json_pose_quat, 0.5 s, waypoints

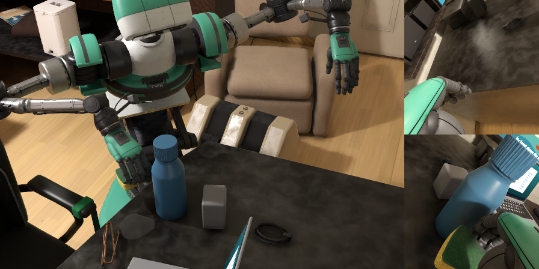R 503 -161 87, 11 9 -99, 94 33 13, 42, tips 17 18 125, 21 82 125, 4 69 127, -13 70 122, -28 71 109. L 470 470 216, -1 0 -100, -96 27 1, 96, tips 16 12 123, 21 -106 124, 4 -106 125, -13 -106 122, -28 -104 103. Camera 1552 -343 979, -76 27 -59, 36 93 -3
{"right": {"position": [0.503, -0.161, 0.087], "rotation": [0.020, 0.576, 0.814, 0.067], "gripper": 0.042, "thumb": [0.017, 0.018, 0.125], "index": [0.021, 0.082, 0.125], "middle": [0.004, 0.069, 0.127], "ring": [-0.013, 0.070, 0.122], "little": [-0.028, 0.071, 0.109]}, "left": {"position": [0.470, 0.470, 0.216], "rotation": [0.005, 0.606, -0.795, -0.003], "gripper": 0.096, "thumb": [0.016, 0.012, 0.123], "index": [0.021, -0.106, 0.124], "middle": [0.004, -0.106, 0.125], "ring": [-0.013, -0.106, 0.122], "little": [-0.028, -0.104, 0.103]}}

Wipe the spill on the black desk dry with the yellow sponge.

{"right": {"position": [0.516, -0.168, 0.067], "rotation": [0.028, 0.618, 0.783, 0.065], "gripper": 0.027, "thumb": [0.016, 0.025, 0.124], "middle": [0.004, 0.064, 0.125], "ring": [-0.013, 0.069, 0.122], "little": [-0.028, 0.070, 0.109]}, "left": {"position": [0.470, 0.471, 0.217], "rotation": [0.008, 0.605, -0.796, -0.002], "thumb": [0.016, 0.013, 0.123], "middle": [0.004, -0.107, 0.125], "ring": [-0.013, -0.107, 0.122], "little": [-0.028, -0.105, 0.102]}}
